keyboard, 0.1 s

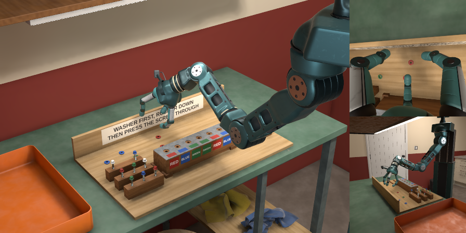R -72 894 1586, -36 90 24, 93 35 8, 74, tips 0 -53 153, 37 22 150, -35 20 148. Base. Camera 987, -1 49 87, 100 1 0

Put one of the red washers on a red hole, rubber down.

> f6 s1 k2 l3 x20 thumb 0 5 -3 index -4 -2 -3 middle 4 -2 -2
